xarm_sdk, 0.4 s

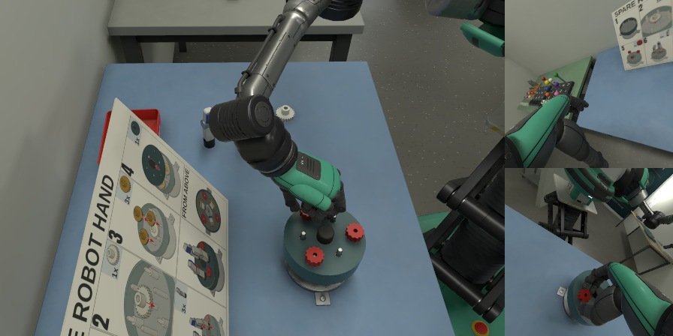R 524 -211 115, 0 0 -100, -67 74 -1, 23, tips 16 28 124, 25 66 126, 5 66 125, -11 43 56, -22 42 51. L 543 178 241, 0 0 -100, -100 0 0, 96, tips 15 12 123, 21 -106 124, 4 -106 125, -12 -107 122, -28 -104 102. Base. Camera 849 8 686, -42 -46 -78, -75 66 2
right.set_servo_cartesian([524.5, -210.8, 115.2, -179.6, 0.0, -138.0])
right.set_gripper_position(203)
right.move_thumb(16.1, 27.7, 123.8)
right.move_index(25.2, 65.8, 125.6)
right.move_middle(5.1, 65.6, 125.4)
right.move_ring(-10.6, 43.4, 55.5)
right.move_little(-22.1, 41.7, 51.0)
left.set_servo_cartesian([543.0, 178.0, 241.1, 179.9, 0.0, -90.0])
left.set_gripper_position(850)
left.move_thumb(15.1, 12.0, 123.1)
left.move_index(21.1, -105.7, 124.2)
left.move_middle(4.0, -106.2, 125.3)
left.move_ring(-12.5, -106.9, 121.5)
left.move_little(-28.1, -104.4, 102.2)
base.move(0.0, 0.0, 0.0)

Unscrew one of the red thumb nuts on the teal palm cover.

right.set_servo_cartesian([523.2, -211.3, 119.4, -179.6, -0.1, -191.4])
right.set_gripper_position(270)
right.move_thumb(15.0, 24.5, 124.8)
right.move_index(24.2, 70.8, 124.6)
right.move_middle(6.3, 69.4, 125.1)
right.move_ring(-10.4, 41.4, 60.4)
right.move_little(-21.4, 40.2, 55.1)
left.set_servo_cartesian([542.4, 177.8, 241.6, 180.0, 0.0, -90.0])
base.move(-0.1, 0.1, 0.0)
